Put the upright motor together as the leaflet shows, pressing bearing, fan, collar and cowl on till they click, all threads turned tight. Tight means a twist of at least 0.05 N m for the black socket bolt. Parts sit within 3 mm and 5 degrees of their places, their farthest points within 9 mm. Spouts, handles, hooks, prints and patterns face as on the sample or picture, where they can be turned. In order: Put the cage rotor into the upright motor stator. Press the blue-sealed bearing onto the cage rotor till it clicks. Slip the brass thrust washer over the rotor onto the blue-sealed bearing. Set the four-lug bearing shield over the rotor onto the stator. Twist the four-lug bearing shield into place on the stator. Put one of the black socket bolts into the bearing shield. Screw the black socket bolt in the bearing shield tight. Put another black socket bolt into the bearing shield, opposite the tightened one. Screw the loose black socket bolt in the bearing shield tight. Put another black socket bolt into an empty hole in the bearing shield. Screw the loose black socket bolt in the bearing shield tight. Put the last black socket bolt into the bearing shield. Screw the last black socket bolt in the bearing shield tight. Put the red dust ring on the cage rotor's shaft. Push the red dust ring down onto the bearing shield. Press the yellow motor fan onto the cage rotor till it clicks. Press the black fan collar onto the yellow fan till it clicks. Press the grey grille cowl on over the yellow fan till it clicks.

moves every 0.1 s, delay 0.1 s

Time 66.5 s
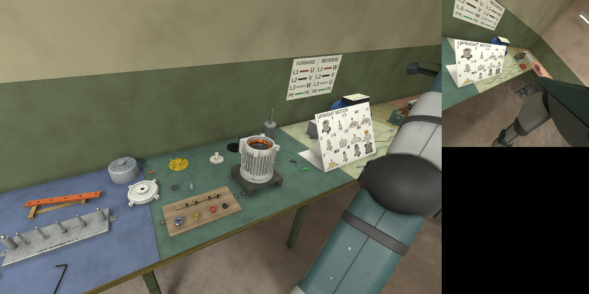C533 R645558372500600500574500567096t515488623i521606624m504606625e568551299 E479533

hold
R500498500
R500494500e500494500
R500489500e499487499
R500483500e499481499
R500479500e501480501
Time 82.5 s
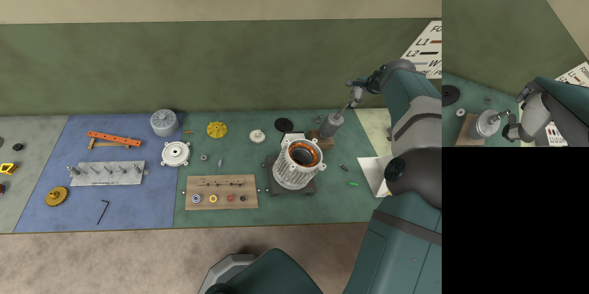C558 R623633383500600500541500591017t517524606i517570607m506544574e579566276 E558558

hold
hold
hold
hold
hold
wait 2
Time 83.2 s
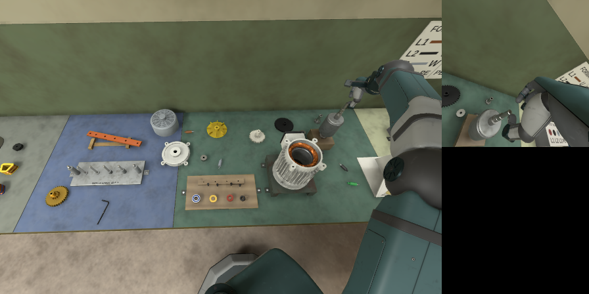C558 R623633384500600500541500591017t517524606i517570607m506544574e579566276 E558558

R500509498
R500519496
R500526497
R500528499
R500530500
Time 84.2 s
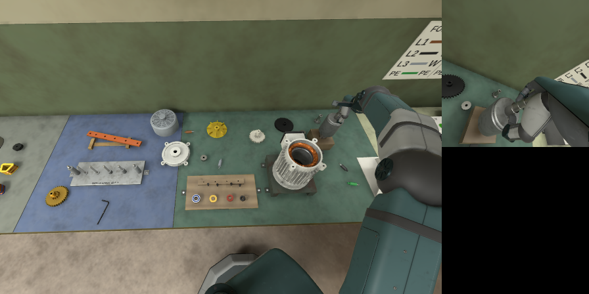C558 R623654383500600500541500591017t517524606i517570607m506544574e580572279 E558558

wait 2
Rt501505500i501495500
hold
Ri501495500
Ri500495500
Rt500497500i500495500
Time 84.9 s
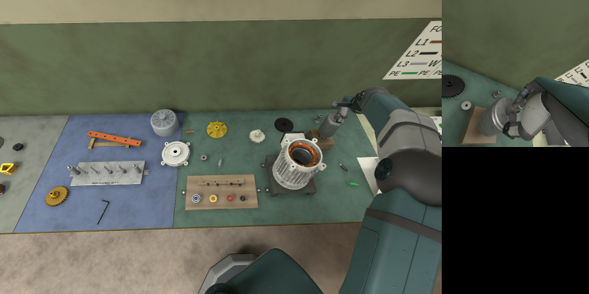C558 R623654383500600500541500591011t517528606i518565607m506543574e580572279 E558558

Ri500495500
Rt500499500i500499500
Rt501509497i502493496m500500499
Rt502518493i503485491m500500497
Rt502523489i504480487
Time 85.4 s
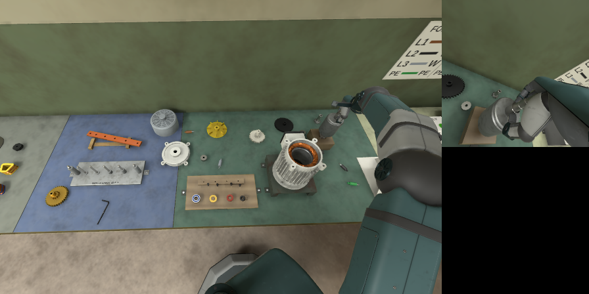C558 R623654383500600500541500591009t517528606i518561608m506543574e580572279 E558558

Rm500500497
Rt503523488i504478485m500500497
Rm500500497
Rm500500497
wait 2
Rm500500497
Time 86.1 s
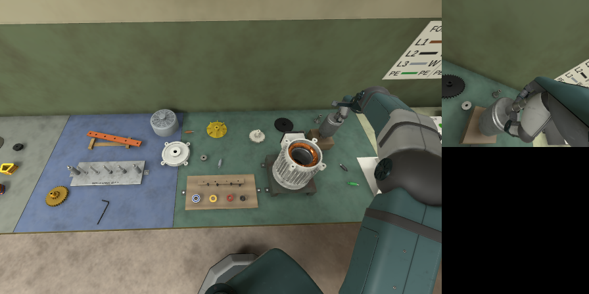C558 R623654383499600500541500591007t517531606i518561608m506544570e580572279 E558558

R501501500
hold
R501500499
R501499499t503522487m500500497
hold
R501498500t503521488i505478486m500500497
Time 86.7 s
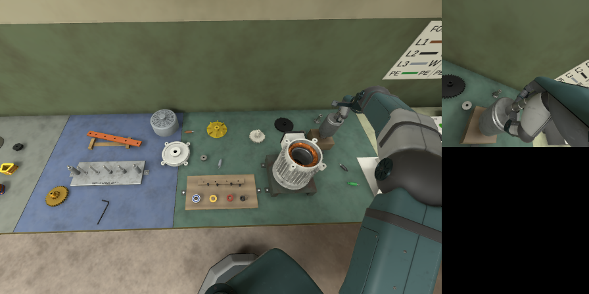C558 R623654383499600500541500591007t517531607i518561608m506545567e580572279 E558558

Ri505478485m500500497
R501497500t503522487i505477484
Rm500500498
R500496500t502522486
R500495500
R500493500
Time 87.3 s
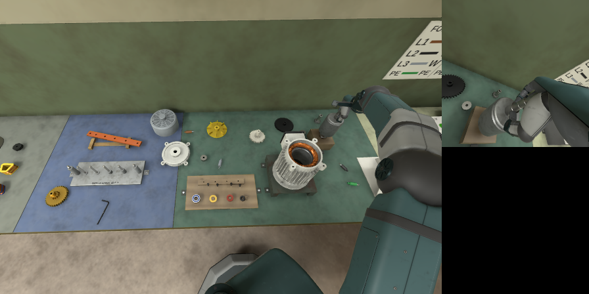C558 R623653382500600500541500591007t518531607i518561609m506545564e580572278 E558558

R500492500
R500491499
R500490499
hold
hold
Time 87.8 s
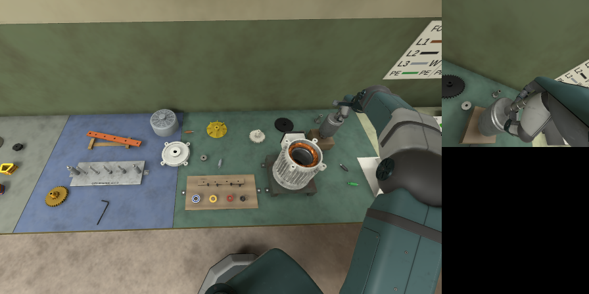C558 R623653382500600500541500591006t518531608i518561610m506545563e580571278 E558558

hold
R499487499
R499483499
R499477499501500499500
R499474498
R499462498500500500500
